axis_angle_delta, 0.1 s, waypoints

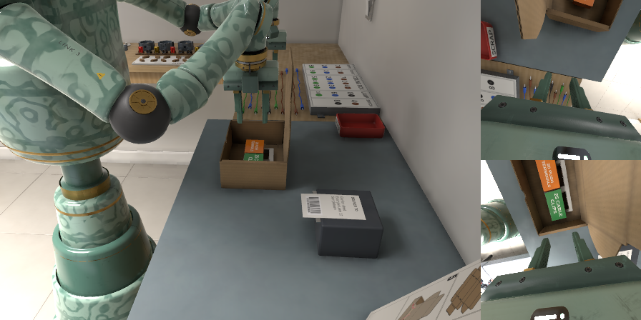R 452 -36 184, 2 9 -100, 100 1 2, 44. L 468 297 180, 0 -2 -100, -100 -1 0, 36. Base. Camera 506 -801 518, -9 86 -50, 100 10 -2

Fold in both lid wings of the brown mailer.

right position: 0.2 -2.0 1.9; rotation: 0.97 0.24 -0.02 2.0; gripper: 3.5
left position: 0.3 -1.5 1.5; rotation: 0.99 0.10 -0.06 1.1
base: 0.0 0.0 0.0
